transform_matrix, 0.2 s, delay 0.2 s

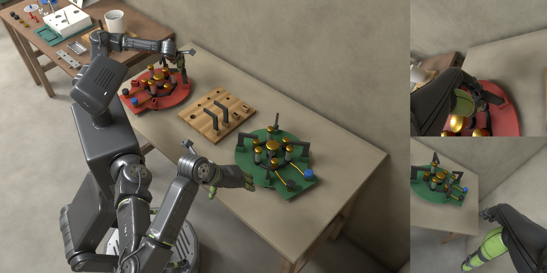R 298 -359 1154, 1 0 -100, 100 -1 1, 96, tips 15 -12 123, 21 106 124, 4 106 125, -13 107 122, -28 104 102. L 443 464 966, 1 0 -100, -51 -86 0, 5, tips 15 -37 124, 24 -56 125, 6 -57 125, -10 -42 56, -22 -42 51. Base. Camera 42 -886 2082, 23 61 -76, 91 -41 -6
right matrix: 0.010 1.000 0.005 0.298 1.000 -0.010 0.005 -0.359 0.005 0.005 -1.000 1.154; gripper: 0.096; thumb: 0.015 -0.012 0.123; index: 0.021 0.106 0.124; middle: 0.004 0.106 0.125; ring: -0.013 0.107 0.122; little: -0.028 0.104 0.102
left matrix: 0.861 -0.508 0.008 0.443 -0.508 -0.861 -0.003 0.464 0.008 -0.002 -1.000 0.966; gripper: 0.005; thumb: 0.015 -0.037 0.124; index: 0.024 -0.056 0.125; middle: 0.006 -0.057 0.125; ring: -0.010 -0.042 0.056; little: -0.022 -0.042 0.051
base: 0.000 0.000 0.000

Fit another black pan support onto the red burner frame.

right matrix: 0.010 1.000 0.005 0.297 1.000 -0.010 0.004 -0.359 0.004 0.005 -1.000 1.154
left matrix: 0.861 -0.508 0.009 0.442 -0.508 -0.861 -0.002 0.463 0.009 -0.002 -1.000 0.956; gripper: 0.000; thumb: 0.017 -0.055 0.117; index: 0.022 -0.047 0.122; middle: 0.006 -0.048 0.121; ring: -0.011 -0.043 0.056; little: -0.021 -0.042 0.051
